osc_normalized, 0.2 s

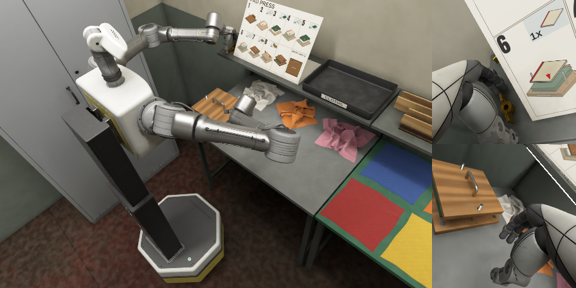R 499 -194 988, 0 0 -100, 78 63 0, 54, tips 13 15 134, 25 86 136, 6 86 135, -11 87 131. L 773 141 1126, 0 0 -100, -96 -28 0, 75, tips 11 -5 134, 26 -96 136, 7 -96 135, -11 -44 72. Base. Camera -233 -923 2050, 38 53 -76, 70 -70 -14

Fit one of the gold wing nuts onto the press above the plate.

[0.000, 0.000, 0.000, 0.000, 0.000, 0.000, -0.05, 0.000, 0.000, 0.000, 0.000, 0.000, 0.000, 0.000, 0.000, 0.000, 0.000, 0.000, 0.000, -0.001, 0.002, -0.012, 0.000, 0.000, 0.000, -0.46, 0.000, 0.000, 0.000, 0.000, 0.000, 0.000, 0.000, 0.000, 0.000, 0.000, 0.000, 0.000, 0.000, 0.000, 0.000]
